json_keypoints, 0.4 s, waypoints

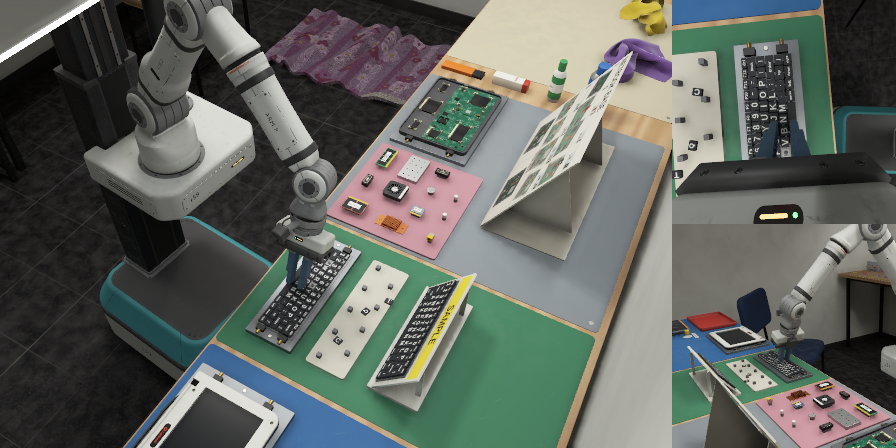R 572 -136 32, 4 -37 -93, -99 -11 0, 17. Camera 1119 -731 1085, -40 54 -74, 80 60 -1
{"arm": {"points": [567.3, -92.2, 143.7, 590.5, -134.4, 32.2, 554.1, -138.5, 32.3]}}

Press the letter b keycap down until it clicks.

{"arm": {"points": [566.6, -93.3, 151.1, 581.9, -136.2, 39.6, 562.0, -138.7, 39.6]}}
